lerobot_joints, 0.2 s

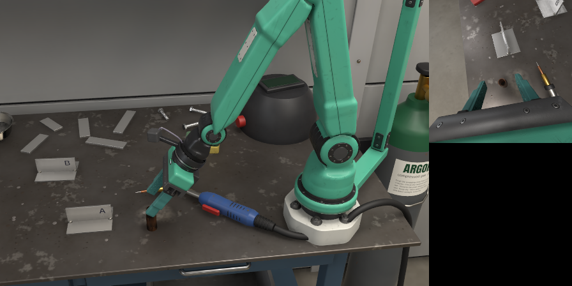R joints -42 8 145 -10 0, 284 258 84, 44 40 -81, 67 -74 0, 62. Camera -315 827 779, 50 -66 -56, -79 -61 1
{"j1.pos": -42.2, "j2.pos": 8.0, "j3.pos": 145.4, "j4.pos": -9.5, "j5.pos": -0.1, "grip.pos": 56}

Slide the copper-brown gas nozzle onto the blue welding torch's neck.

{"j1.pos": -42.2, "j2.pos": 10.2, "j3.pos": 146.0, "j4.pos": -12.8, "j5.pos": -0.1, "grip.pos": 52}
